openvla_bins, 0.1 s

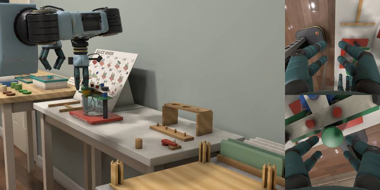R -260 -41 1784, 0 98 17, 22 17 -96, 52, tips 19 -35 131, 19 34 131, -19 33 131, -19 -33 131. L -401 -127 1859, 0 98 18, 84 -10 54, 22, tips 19 19 131, 19 -19 131, -19 -19 131, -19 19 131. Base. Camera 430, 0 -98 -18

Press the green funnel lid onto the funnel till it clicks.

128 128 128 128 128 128 122 128 128 128 128 128 128 128 129 128 128 128 128 128 128 128 128 128 128 51 128 128 128 128 128 128 128 128 128 128 128 128 128 128 128
